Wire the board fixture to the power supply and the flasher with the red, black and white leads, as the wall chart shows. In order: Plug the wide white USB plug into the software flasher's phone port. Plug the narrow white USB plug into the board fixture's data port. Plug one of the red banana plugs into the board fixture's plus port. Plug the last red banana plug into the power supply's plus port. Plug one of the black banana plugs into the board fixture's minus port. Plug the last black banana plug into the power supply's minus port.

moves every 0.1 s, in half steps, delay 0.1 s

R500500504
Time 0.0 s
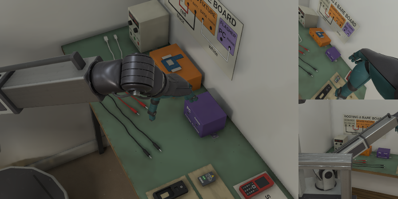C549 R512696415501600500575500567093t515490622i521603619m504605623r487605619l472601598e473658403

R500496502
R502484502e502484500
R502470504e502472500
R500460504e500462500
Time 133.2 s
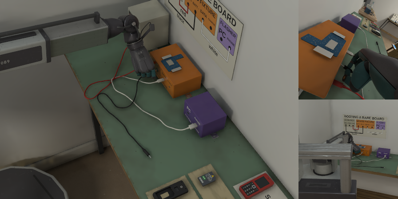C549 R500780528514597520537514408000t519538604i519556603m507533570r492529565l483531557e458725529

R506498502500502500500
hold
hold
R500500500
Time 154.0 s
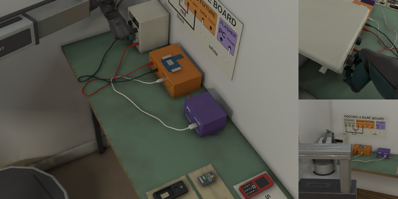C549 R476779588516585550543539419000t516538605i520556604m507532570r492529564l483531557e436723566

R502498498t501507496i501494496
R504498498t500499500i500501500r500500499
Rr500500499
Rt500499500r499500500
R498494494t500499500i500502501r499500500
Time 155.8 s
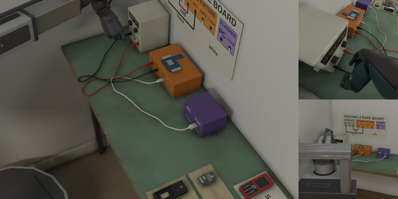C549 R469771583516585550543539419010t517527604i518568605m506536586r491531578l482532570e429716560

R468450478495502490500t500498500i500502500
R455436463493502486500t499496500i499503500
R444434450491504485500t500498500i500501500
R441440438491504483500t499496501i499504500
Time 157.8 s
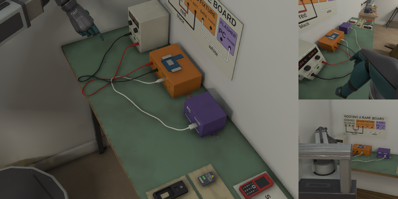C549 R447748561536585539546520414064t515491622i515603619m506536587r491531578l482532570e398702543

hold
hold
hold
hold
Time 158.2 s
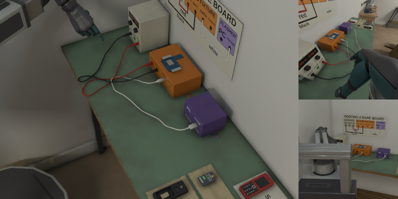C549 R447748561536585539546520414065t515490622i515603619m506536587r491531578l482532570e398702543

hold
hold
hold
hold
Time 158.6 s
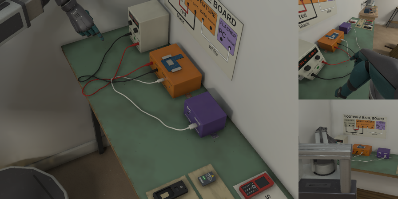C549 R447748561536585539546520414065t515490622i515603619m506536587r491531578l482532570e398702543

done
